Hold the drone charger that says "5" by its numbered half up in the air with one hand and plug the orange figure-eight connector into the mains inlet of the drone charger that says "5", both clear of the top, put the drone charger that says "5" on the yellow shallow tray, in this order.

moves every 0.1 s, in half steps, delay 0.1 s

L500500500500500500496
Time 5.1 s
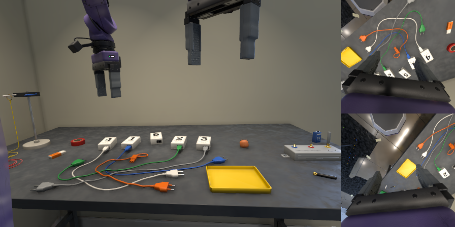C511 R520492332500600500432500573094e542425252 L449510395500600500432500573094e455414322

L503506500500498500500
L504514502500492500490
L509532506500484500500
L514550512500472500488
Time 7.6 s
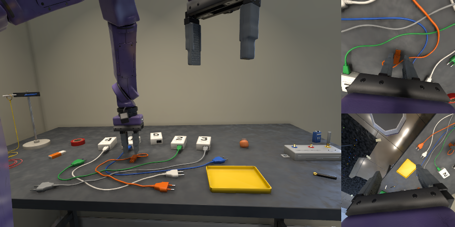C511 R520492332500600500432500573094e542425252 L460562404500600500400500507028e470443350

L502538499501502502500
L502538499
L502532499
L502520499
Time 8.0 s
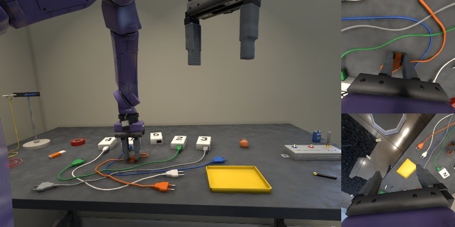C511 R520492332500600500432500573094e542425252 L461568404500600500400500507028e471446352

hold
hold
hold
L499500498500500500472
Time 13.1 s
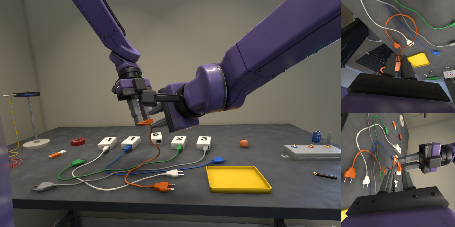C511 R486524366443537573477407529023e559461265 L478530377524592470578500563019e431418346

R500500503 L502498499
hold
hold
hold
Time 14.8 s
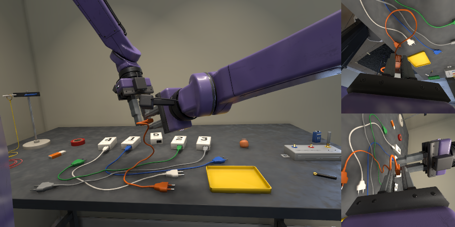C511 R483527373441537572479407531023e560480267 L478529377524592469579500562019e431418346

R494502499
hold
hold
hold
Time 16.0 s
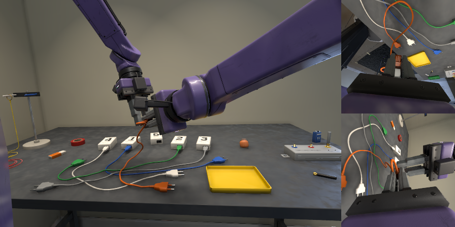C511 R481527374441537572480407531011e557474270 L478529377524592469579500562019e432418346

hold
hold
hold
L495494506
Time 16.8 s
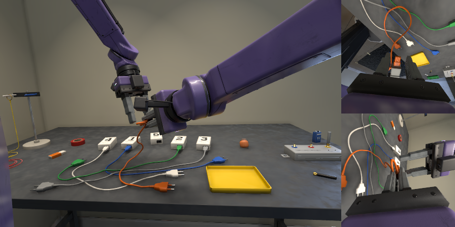C511 R481527373441537572480407531011e556474270 L475527381524592469579500562042e430418346

L440490602508506504505e492524530
L462514611519514509500e520532538
L488532614528520512505e542536539
L510544611535524514500e558538537
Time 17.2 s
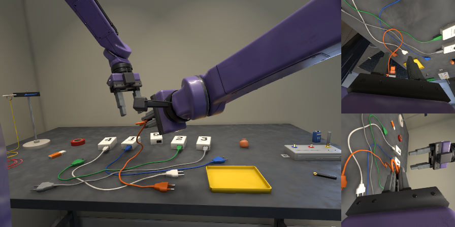C511 R481527374441537572479407531011e556474270 L466526398520594474582498558053e428421350

L521546608538524515505e566542534
L521548608539524516500
L524548609540524515505
L523548611540526515500
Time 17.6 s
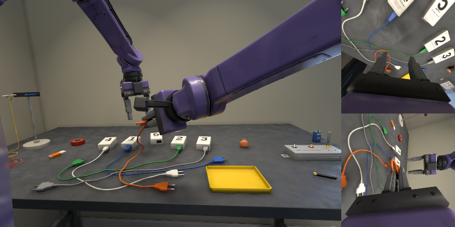C511 R481527373441537572480407531011e556474270 L469534416509599492589496545063e438429357

L525546610540526515505
L525546610540526515500
L526546609539526514505
R499498498 L526546609539526514500
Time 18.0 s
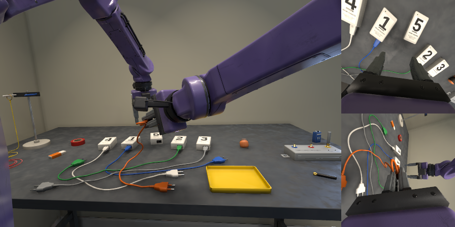C511 R481527374441537572480407531011e556474270 L472541435500599513595496530073e447438362

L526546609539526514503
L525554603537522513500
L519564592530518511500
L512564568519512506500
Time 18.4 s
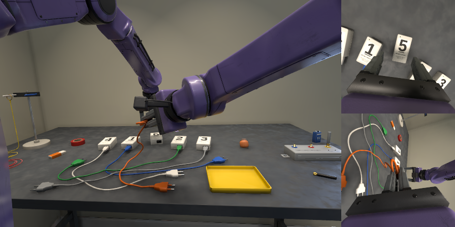C511 R481527374441537572480407531011e556473270 L476550453495594534599499516076e455452366

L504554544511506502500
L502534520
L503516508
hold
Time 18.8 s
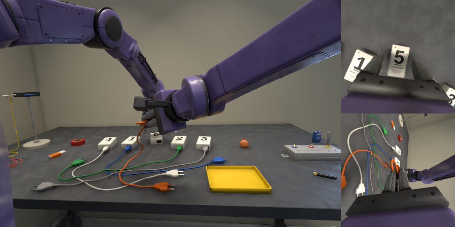C511 R481527374441537572479407531011e556473270 L477558461495592540599500512076e456466370

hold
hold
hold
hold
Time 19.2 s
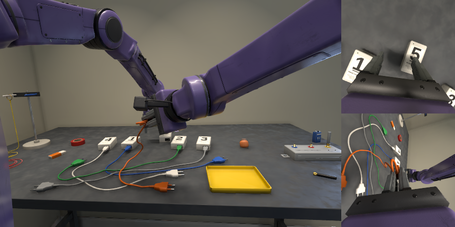C511 R481527373441537572480407531011e556473270 L477558461495591540599500512076e456466370

L506498501503504500500
L515498504506506501500
L530498511513512501500
L543498516517516500500
L550496518520518500500
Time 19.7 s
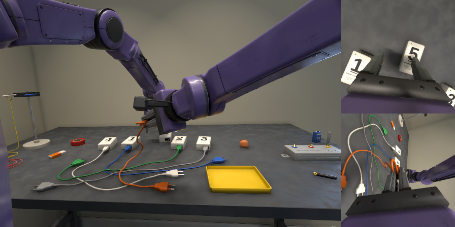C511 R481527373441537572480407531011e556473270 L479558462496590543600500509076e457467369

L553496519523518501500
L543496516518516502500
L530498511513512501500
L516498506507506500500
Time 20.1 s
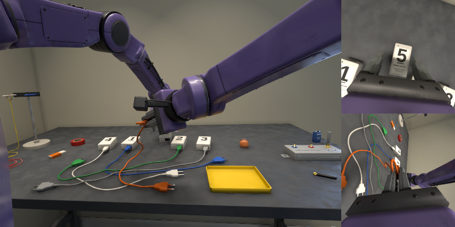C511 R481527373441537572480407531011e556473270 L487558465500585553600500499076e461469368

hold
hold
hold
L502506506
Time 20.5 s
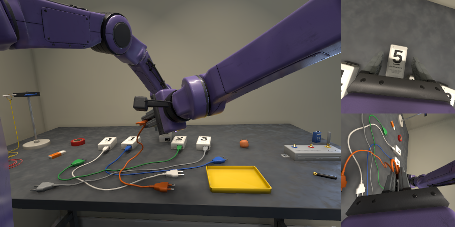C511 R481527373441537572480407531011e556473270 L489558466502583556600500496076e462470367

L502516513
L502530523500502500500
L504540529
L503540528
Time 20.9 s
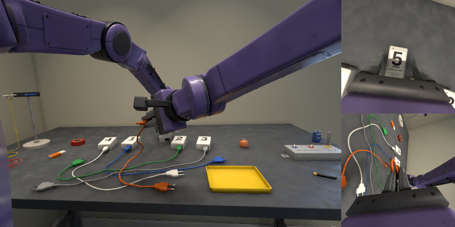C511 R481527373441537572480407531011e556473270 L490561468502583556600501496076e461474368

L501530522
L499516513
hold
hold
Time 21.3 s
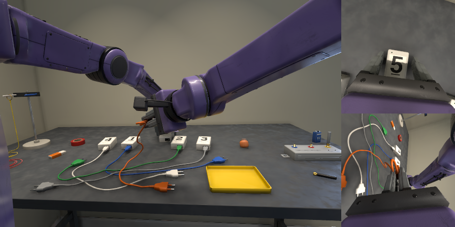C511 R481527374441537572480407531011e556473270 L490566472502583556600500495076e458488369

hold
L500500500500500500460
L500500500500500500460
L500500500500500500460
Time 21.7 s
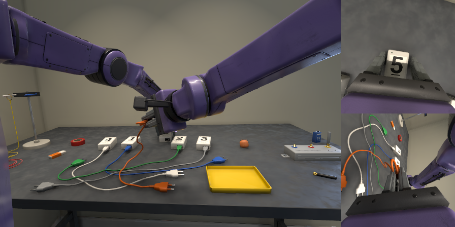C511 R481527373441537572480407531011e556473270 L490566472502583556600500495055e458489369

L502500499500500500490
L502500499500500500490
L502500499499500498490
hold
L500500500
L500500500500500500500
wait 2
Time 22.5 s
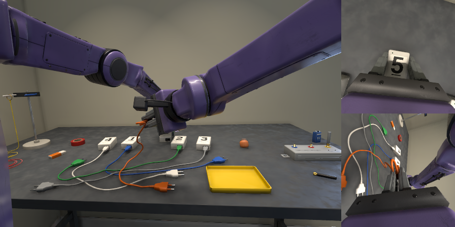C511 R481527373441537572480407531011e556473270 L490566472503583556600500495054e457489369

hold
L500486500
L499470498
L499438498
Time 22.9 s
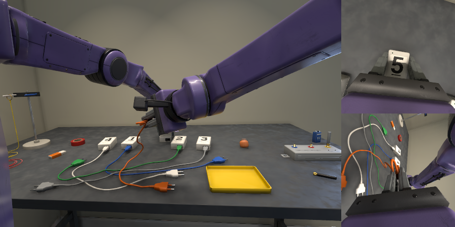C511 R481527374441537572480407531011e556473270 L490565472502583556600500495054e458489369

L496414488497498500500
L483402463494490499500e519362482
Re507516495 L465410431489480498500
L446436404485470496500
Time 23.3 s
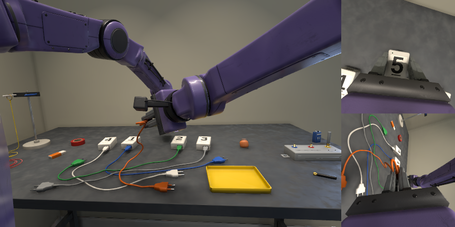C511 R481527374441537572480407531011e556473270 L489552469502584555600499498054e459473369

L436462386480464497500
L431480377479462498500
L430488375479462498500
L432490374479462498500
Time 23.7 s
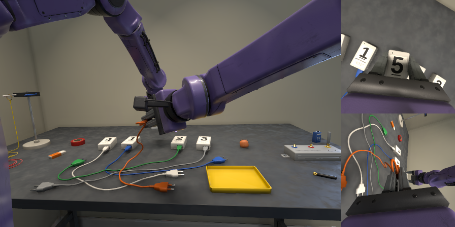C511 R481527373441537572480407531011e557474270 L479546450494589546598497517054e462449361

L432490371478462496500e497428448
L432490371478462496500e493434449
L432490371478462496500e489438451
L433490373478462496500e483442453
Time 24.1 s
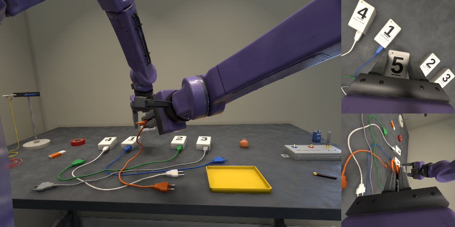C511 R481527373441537572480407531011e557474270 L467544429488594533592498538054e462436352

L437488375478462496500
L449486381480466497500
L469484392483472497500
L491480408489482498500
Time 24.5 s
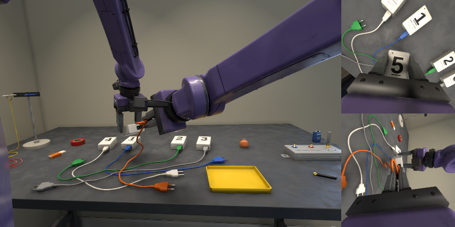C511 R481527373441537572480407531011e557474270 L457542408485597520582501557054e459426344

L511478423493488500500
L521478443
L524482461
L518490477
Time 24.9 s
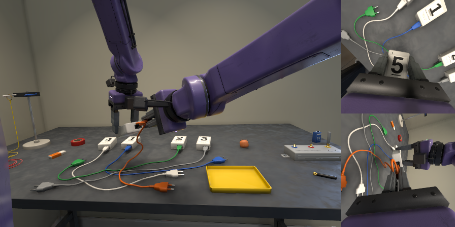C511 R481527373441537572480407531011e556474270 L459538396484598515578503562054e459421335

R500500500
L502498496
hold
hold
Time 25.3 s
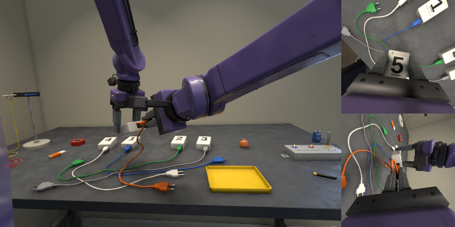C511 R481527374441537572480407531011e556473270 L460538394484598515578503562054e459420332

hold
hold
R496504505
R491506509
R491508511
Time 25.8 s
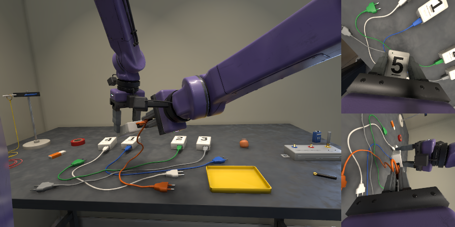C511 R481527374441537572480407531011e556474270 L460538394484598515578503562054e459420332

R491508511
R493506510501500502500
R491504511
R491504511 L500498500499500498500
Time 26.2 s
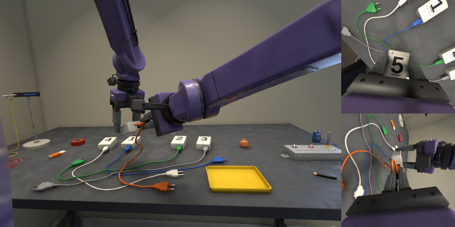C511 R479529376441536572480407531011e555478271 L460538394484598515578503562054e459420332

R489506513
R488506514501500502500
R488508514 L502498496
R487508517502500503500
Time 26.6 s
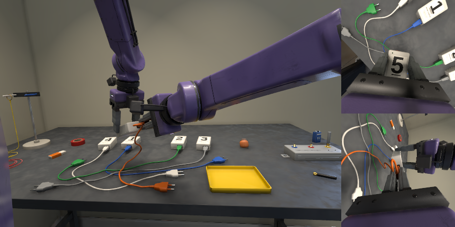C511 R478529378441536572480407530011e555483272 L460538395484597515578503563054e459420333

R487508517
R487506517
R486506518501500502500
R486504518500496503500
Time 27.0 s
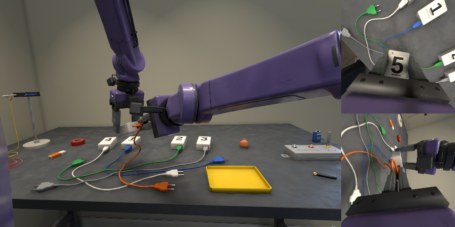C511 R477530379440535572481406530011e554489271 L459538395483597516577503564054e460421333

R487504517501492504500
R488504514501498502500
R476500507504504502500e484466522
R468498503504510499500e474378543
